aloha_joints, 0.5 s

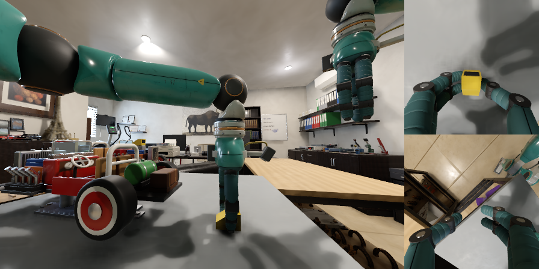R joints 126 107 -68 118 118 -106 -75, 385 -351 215, 0 1 -100, -49 87 1, 31, tips 0 -24 146, 12 23 147, -12 23 147. L joints 123 24 -81 91 -86 85 -104, 430 -107 20, 0 0 -100, -96 29 0, 23, tips 0 20 145, 12 -20 147, -12 -20 146. Torso joints 355. Base. Camera 178 -14 155, 99 -16 7, -16 -99 0
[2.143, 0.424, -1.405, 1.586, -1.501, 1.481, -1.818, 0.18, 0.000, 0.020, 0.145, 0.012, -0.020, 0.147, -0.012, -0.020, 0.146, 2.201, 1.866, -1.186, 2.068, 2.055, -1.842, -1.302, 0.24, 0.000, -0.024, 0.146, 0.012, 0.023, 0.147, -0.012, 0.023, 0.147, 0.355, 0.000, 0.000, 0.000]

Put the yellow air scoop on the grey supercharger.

[2.238, 0.454, -1.320, 1.565, -1.401, 1.581, -1.838, 0.06, 0.000, 0.006, 0.140, 0.012, -0.009, 0.143, -0.012, -0.008, 0.142, 2.201, 1.866, -1.186, 2.068, 2.054, -1.842, -1.302, 0.24, 0.000, -0.024, 0.146, 0.012, 0.023, 0.147, -0.012, 0.023, 0.147, 0.355, 0.000, 0.000, 0.000]
